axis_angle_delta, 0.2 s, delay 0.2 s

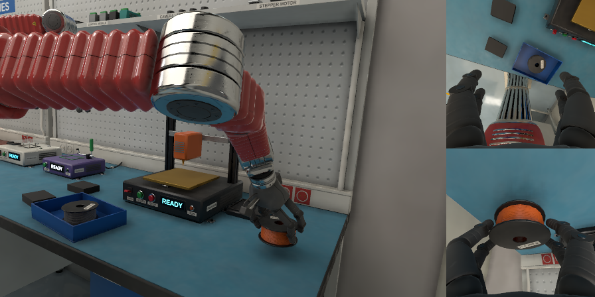R 420 -701 924, 42 -28 -87, 55 84 0, 88, tips 19 -53 147, 18 51 147, -18 50 147, -18 -53 147. L 470 -30 1184, 0 0 -100, 0 -100 0, 126, tips 18 74 147, 18 -74 147, -18 -74 147, -18 74 147. Camera -307 -698 1226, 97 20 -15, 21 -98 6

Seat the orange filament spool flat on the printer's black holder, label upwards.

right position: 0.4 0.2 0.6; rotation: -0.12 -0.64 0.76 0.1; gripper: 7.3; thumb: -0.1 3.0 -0.3; index: 0.0 -4.5 -0.9; middle: 0.0 -4.3 -0.8; ring: 0.0 4.6 -0.8
left position: 0.0 0.0 0.0
